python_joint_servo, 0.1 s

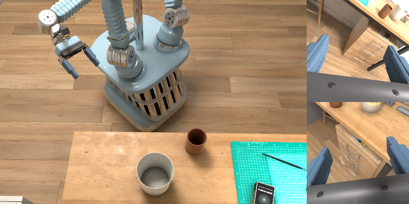R joints 62 -37 -17 106 50 81 80, 212 -474 195, 90 0 -43, 10 -97 22, 93. L joints -1 -33 -17 110 37 67 129, 343 285 203, 66 -67 -33, -56 -74 38, 94. Torso joints 248. Camera 871 -760 1043, -38 37 -85, 70 72 0
right.servo_j([1.089, -0.644, -0.302, 1.850, 0.876, 1.422, 1.393])
right.gripper.move(0.093)
left.servo_j([-0.023, -0.571, -0.293, 1.913, 0.650, 1.172, 2.257])
left.gripper.move(0.094)
torso.move(0.248)

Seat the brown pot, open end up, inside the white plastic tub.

right.servo_j([1.045, -0.540, -0.181, 1.775, 0.854, 1.412, 1.421])
right.gripper.move(0.089)
left.servo_j([-0.022, -0.570, -0.292, 1.912, 0.649, 1.173, 2.258])
